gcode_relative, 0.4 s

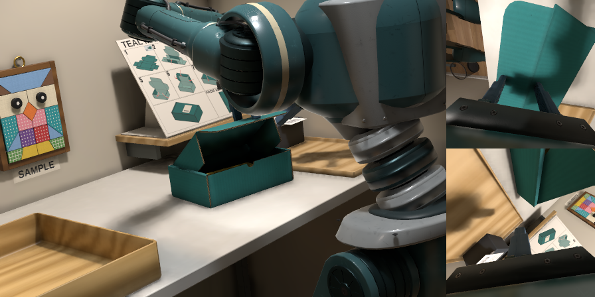R 595 -155 902, 59 52 -61, -20 83 52, 0. L 462 17 962, -20 -3 -98, 97 14 -20, 60. Base. Camera -955 792 1273, 87 -43 -23, -47 -88 -12

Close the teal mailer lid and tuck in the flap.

T1 G91 G1 X41.4 Y40.8 Z-19.8 A8.1 B12.8 C7.9 S0.3
T2 G91 G1 X0.0 Y0.0 Z0.0 A0.0 B0.0 C0.0 S60.0
